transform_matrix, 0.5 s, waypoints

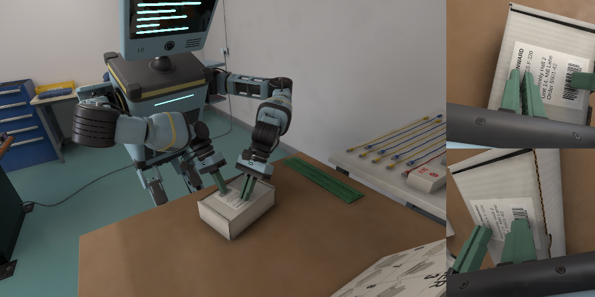R 472 -27 85, 54 5 -84, -84 -8 -54, 0. L 553 -2 89, 6 -53 -85, -100 -9 -2, 6. Base. Camera 1008 -389 575, -72 51 -46, 61 79 -9
right matrix: 0.095 -0.838 0.538 0.472 -0.995 -0.080 0.051 -0.027 0.000 -0.540 -0.842 0.085; gripper: 0.000
left matrix: 0.070 -0.996 0.064 0.553 -0.843 -0.093 -0.531 -0.002 0.534 -0.017 -0.845 0.089; gripper: 0.006
base: 0.000 0.000 0.000

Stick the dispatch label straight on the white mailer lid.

right matrix: 0.095 -0.841 0.533 0.511 -0.995 -0.081 0.051 -0.029 0.000 -0.535 -0.845 0.085
left matrix: 0.075 -0.996 0.053 0.552 -0.849 -0.092 -0.521 -0.002 0.523 -0.006 -0.852 0.078; gripper: 0.008
